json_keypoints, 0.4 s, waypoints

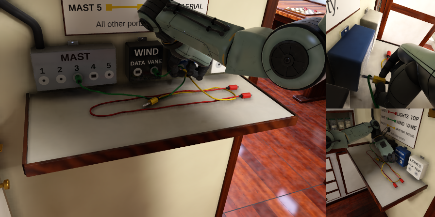R 724 -100 52, 30 -14 -94, -44 -90 -1, 3, tips 21 40 129, 24 68 132, 8 54 76, -14 52 67. Camera 160 463 415, 65 -55 -52, -62 -79 6
{"arm": {"points": [688.1, -82.9, 165.0, 728.9, -89.9, 51.8, 718.9, -110.1, 51.7], "thumb": [20.7, 39.6, 128.6], "index": [24.3, 68.4, 131.5], "middle": [8.2, 54.2, 75.6], "ring": [-13.9, 52.3, 67.3]}}

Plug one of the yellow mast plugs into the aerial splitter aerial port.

{"arm": {"points": [695.6, -85.5, 164.4, 735.8, -93.5, 51.2, 727.0, -111.4, 51.1], "thumb": [23.0, 50.0, 124.2], "index": [26.3, 58.8, 126.5], "middle": [8.2, 54.2, 75.7], "ring": [-13.8, 51.9, 66.7]}}
